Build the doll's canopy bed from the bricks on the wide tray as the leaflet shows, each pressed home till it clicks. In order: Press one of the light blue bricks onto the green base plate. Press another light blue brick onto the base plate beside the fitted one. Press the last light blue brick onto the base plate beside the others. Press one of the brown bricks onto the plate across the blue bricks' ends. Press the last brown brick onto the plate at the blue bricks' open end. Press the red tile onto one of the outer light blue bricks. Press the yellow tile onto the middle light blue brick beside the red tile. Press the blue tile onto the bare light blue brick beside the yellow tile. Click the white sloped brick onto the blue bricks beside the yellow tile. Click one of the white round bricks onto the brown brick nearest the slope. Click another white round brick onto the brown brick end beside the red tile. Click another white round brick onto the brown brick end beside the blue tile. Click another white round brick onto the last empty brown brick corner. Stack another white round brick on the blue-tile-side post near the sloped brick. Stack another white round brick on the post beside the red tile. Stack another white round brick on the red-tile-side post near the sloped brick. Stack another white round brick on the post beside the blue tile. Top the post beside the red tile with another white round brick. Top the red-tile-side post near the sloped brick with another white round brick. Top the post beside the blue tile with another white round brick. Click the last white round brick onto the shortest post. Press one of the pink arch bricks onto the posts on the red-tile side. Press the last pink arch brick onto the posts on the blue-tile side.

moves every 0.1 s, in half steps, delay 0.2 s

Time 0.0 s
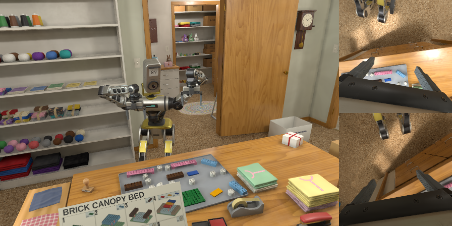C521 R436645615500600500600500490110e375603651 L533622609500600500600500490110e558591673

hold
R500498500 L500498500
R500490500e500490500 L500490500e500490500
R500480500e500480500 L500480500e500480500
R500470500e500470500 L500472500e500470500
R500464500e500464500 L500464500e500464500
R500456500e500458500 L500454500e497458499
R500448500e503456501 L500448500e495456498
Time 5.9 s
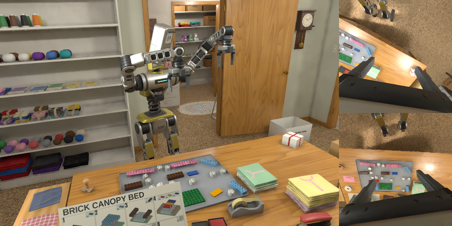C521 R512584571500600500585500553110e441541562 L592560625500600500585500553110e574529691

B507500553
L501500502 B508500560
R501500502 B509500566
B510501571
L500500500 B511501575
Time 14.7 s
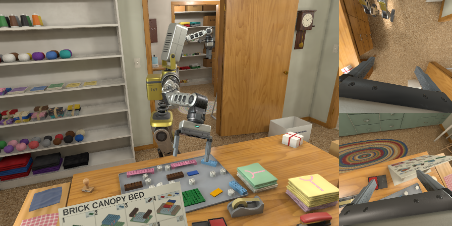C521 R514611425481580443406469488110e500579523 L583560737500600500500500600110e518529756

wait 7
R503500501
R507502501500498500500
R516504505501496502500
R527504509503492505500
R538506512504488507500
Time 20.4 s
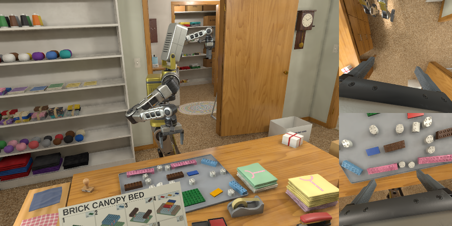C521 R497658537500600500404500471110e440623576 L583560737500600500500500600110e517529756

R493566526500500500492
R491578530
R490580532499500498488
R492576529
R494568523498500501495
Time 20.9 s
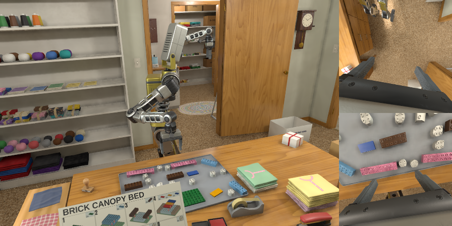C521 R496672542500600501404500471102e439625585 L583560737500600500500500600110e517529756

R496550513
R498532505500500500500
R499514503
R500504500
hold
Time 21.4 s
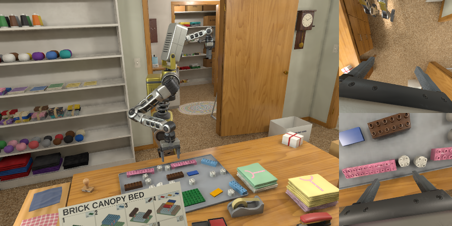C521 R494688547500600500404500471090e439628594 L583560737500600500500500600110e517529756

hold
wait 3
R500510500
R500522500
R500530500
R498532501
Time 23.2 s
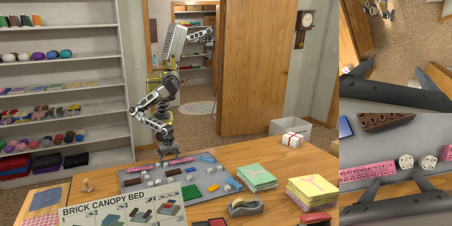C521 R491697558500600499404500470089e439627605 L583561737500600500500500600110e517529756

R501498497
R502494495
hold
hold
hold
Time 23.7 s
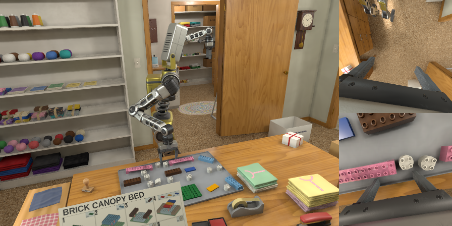C521 R491697558500600500404500471090e439626605 L583560737500600500500500600110e517529756

R500486500
R504470500500502500500
R522456500500512500500
R545450499500524500503
R571466497500532500500
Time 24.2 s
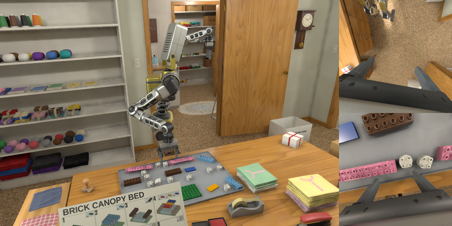C521 R491694558500600500404500471090e438626605 L583560737500600500500500600110e517529756

R589488499500536500504
R598498499500538500500e567568443
R598500499500538500503e560548420
R598498499502538499500e560534411
R597498497502540499504e568528413
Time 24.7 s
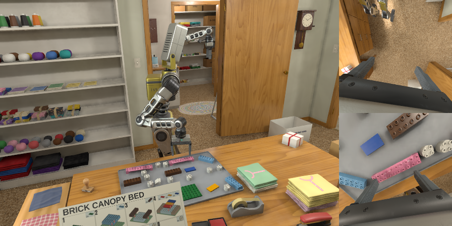C521 R514686557500600499400500504100e450640595 L583561737500600500500500600110e517529756

R598498499500540500500e574522417
R597500500500538500504e578516424
R591502498500536500500e578512437
R582508498502532499500e571508450
R556514500501522497500e546502467
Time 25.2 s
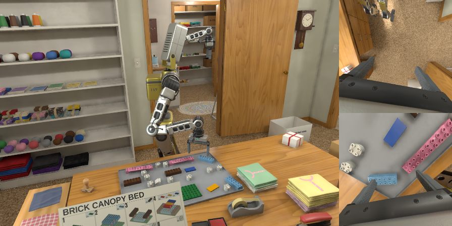C521 R540686557499600500408500539108e470647572 L583560737500600500500500600110e517529756

R530516500499510498500e519498484
R509510500
R503504501
hold
hold
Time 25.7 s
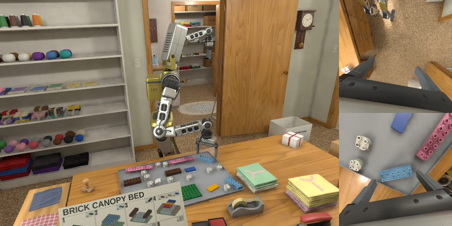C521 R551689557500600500414500551108e481648564 L583560737500600500500500600110e517529756

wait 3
R497516499e494492489
R497532499e489486479
R497534499e490486480
R497526499e494490488
R497514499
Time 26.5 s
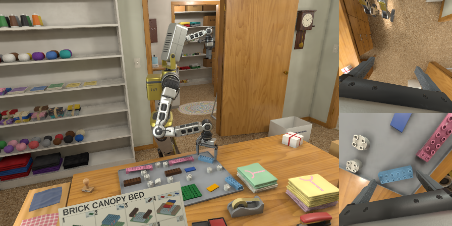C521 R551693557500600500414500551108e479647562 L583561737500600500500500600110e517529756

hold
hold
R500500500500500500478
hold
hold
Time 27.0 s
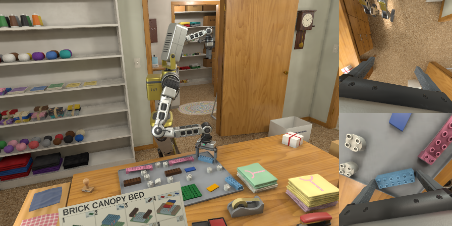C521 R550696556500600500414500551108e478645560 L583560737500600500500500600110e517529756

hold
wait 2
R500484500e502488481
R498464496e499472460
R487448480500490500500e488450438
R474444459502480499500e474442441
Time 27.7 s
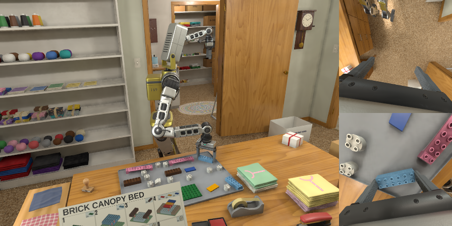C521 R550695556500600500414500551095e478644559 L583560737500600500500500600110e517529756

R460462435503474501500e460446462
R449486418501470502500
R442498410498468501500
R443498408497468499500e454468499
R443498408500468500500e463474503
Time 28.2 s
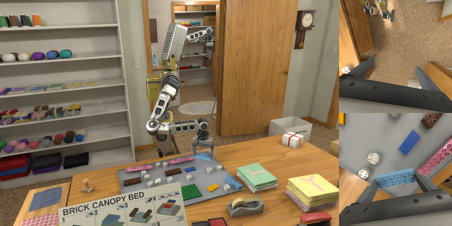C521 R542684543500600501406500534095e470631547 L583560737500600500500500600110e517529756

R442498410500468500500
R442498410498468501500
R441498409498468501500e484484499
R443498408500468500500e494496501
R442500410500468500500e498494496
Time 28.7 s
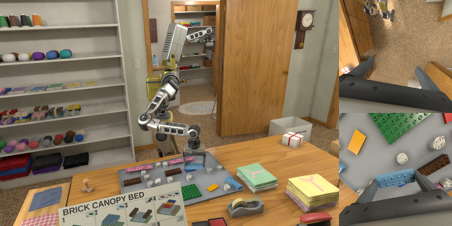C521 R526684518500600500400500505095e460622546 L583560737500600500500500600110e517529756

R444502414498468501500e504492491
R450506420498470501500e509490486
R467514445498480501500
R480518470498490501500
R494512488
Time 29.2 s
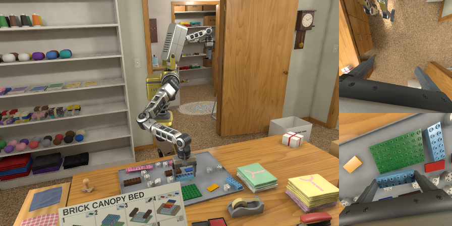C521 R511684494500600501403500475095e461620545 L583560737500600500500500600110e517529756

hold
hold
hold
hold
hold
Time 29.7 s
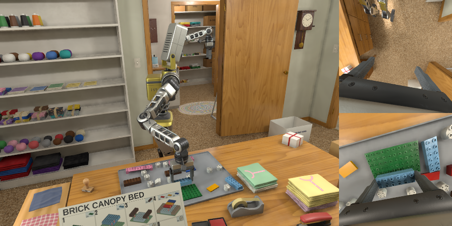C521 R508687490500600500404500471095e462619544 L583560737500600500500500600110e517529756

hold
R497512499
R495524498
R497528499
R500526500
R500516500
hold
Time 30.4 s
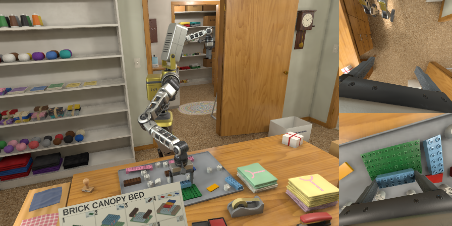C521 R508692490500600500404500471095e463621544 L583560737500600500500500600110e517529756

R500500500
hold
R500502500
R500506500
R500510500
R500514500
R500520500
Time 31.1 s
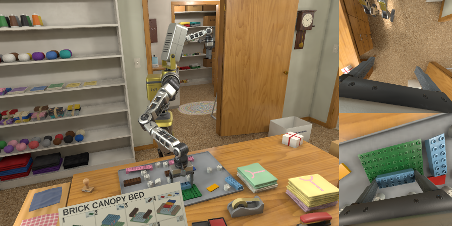C521 R508694490500600500404500471095e463621544 L583560737500600500500500600110e517529756

R500522500
hold
hold
hold
hold
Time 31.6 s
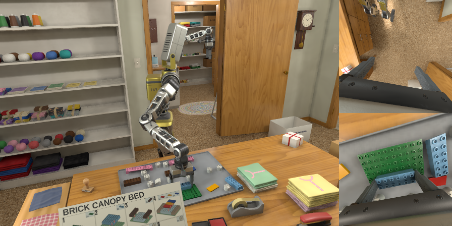C521 R508694490500600499404499471095e464622544 L583561738500600500500500600110e517529756

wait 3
R500508500
R500502500
R500500500
R500500500502500499510
hold
hold
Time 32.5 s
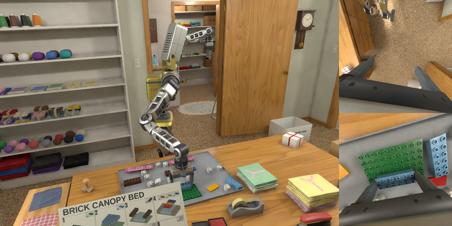C521 R508695490500600500404499471095e464622544 L583560737500600500500500600110e517529756

hold
R500498500
R500488500
R500478500
R500474500
R498476501
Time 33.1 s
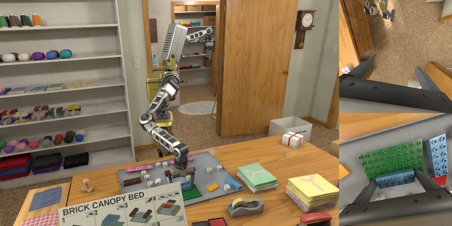C521 R508694490500600500404500471105e463621544 L583560737500600500500500600110e517529756

R495486503
R491496505
R492500502
hold
hold
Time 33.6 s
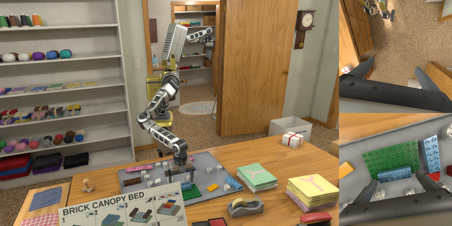C521 R507689490500600500404500471105e461619544 L583560737500600500500500600110e517529756

R500502500500500500460
R500502500500500500460
R500500500500500500460
R500500500500500500480
hold
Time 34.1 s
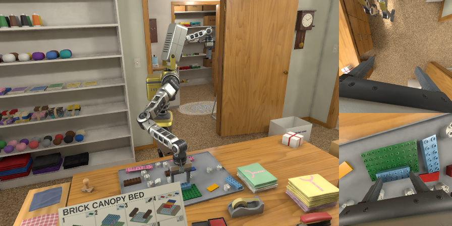C521 R506689490500600500404500471064e461619544 L583560737500600500500500600110e517529756

hold
hold
R500506500
R501512502
R500520500
R500528500
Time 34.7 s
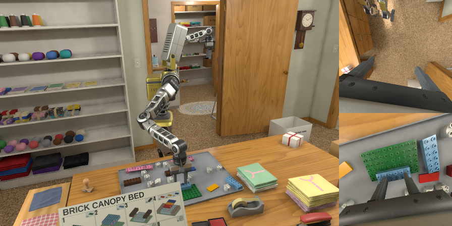C521 R506689490500600500404500471044e461620544 L583560737500600500500500600110e517529756

R500536500
R499542498
R500538500
hold
hold
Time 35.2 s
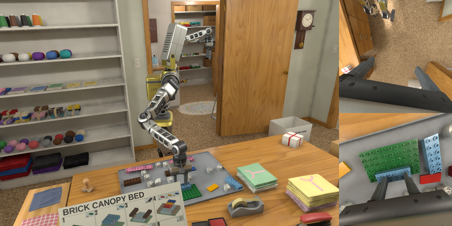C521 R506691490500600500404500471044e462620544 L583561739500600500500500600110e517529756

R500516500
R499494498
R498482496500510500500
R494472497499524498505
R477476487500548500500e496506509
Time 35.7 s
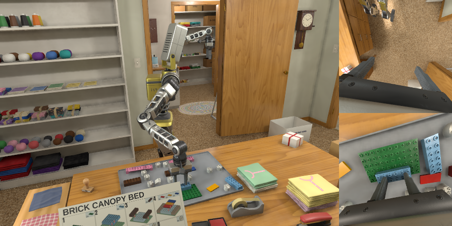C521 R506691490500600501404500471044e461620544 L583561737500600500500500600110e517530756

R462484475500572500516
R455494469500584500500
R452498468500586500517
R452500468500586500500
R451504467500586500517
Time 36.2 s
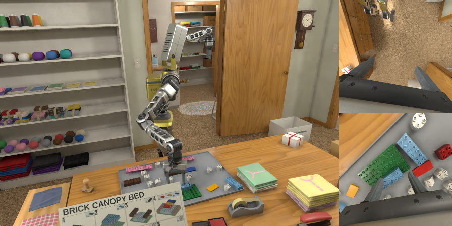C521 R500686486500600500401500514065e460621546 L583560737500600500500500600110e518529756

R452508468501584502500
R458510472501576502510
R469514480498550501500e515508494
R482518487498526501500e513510500
R490512494
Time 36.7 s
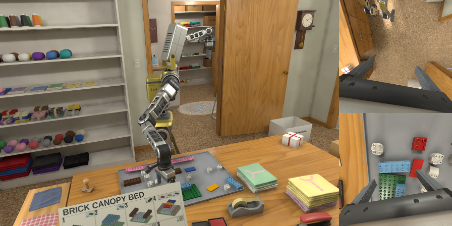C521 R486687477500600501447499585110e463622544 L583560737500600500500500600110e517529756

R497504499
hold
hold
R500500500500500500500
hold
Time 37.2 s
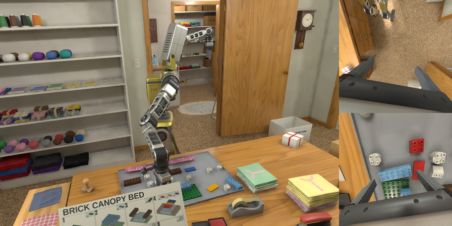C521 R483689475500600500458500591110e465623544 L583560737500600500500500600110e517529756

hold
R499514498
R496528497
R496530497
R499524498
R500512500
hold
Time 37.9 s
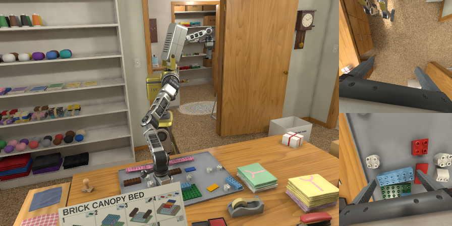C521 R483694475500600500458500591110e467624544 L583560737500600500500500600110e517529756

hold
R500500500500500500476
hold
hold
hold
hold
